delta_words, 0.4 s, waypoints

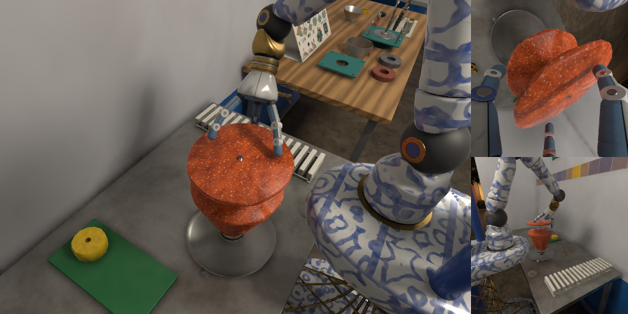R 59 455 506, -16 81 -56, -22 -59 -78, 142, tips 0 -82 146, 71 41 147, -71 41 146. Base. Camera 767, 5 71 70, 100 -7 0

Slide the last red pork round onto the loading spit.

R left 1 up 4 near 3 tipaway 10 tipright 3t500500500i500500500m500500500
